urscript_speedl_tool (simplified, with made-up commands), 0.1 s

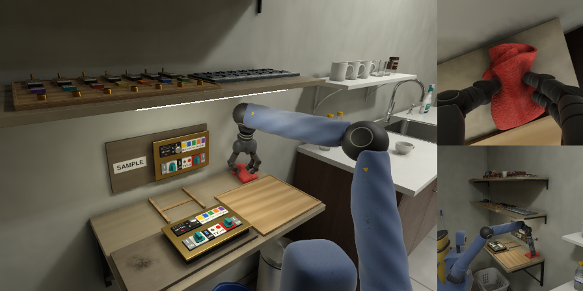R 124 569 1102, -2 98 18, 98 -2 21, 41, tips 0 -26 177, 15 29 179, -15 46 177. Base. Camera 602, 1 38 93, 100 -2 0

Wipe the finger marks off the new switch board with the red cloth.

speedl(in_tool([0.009, 0.005, -0.038, 0.00, 0.00, 0.00]), a=5)
rq_move(216)
set_thumb([0.000, 0.016, 0.001])
set_index([0.000, 0.027, 0.005])
set_middle([0.000, 0.000, 0.000])
set_base([0.000, 0.000, 0.00])
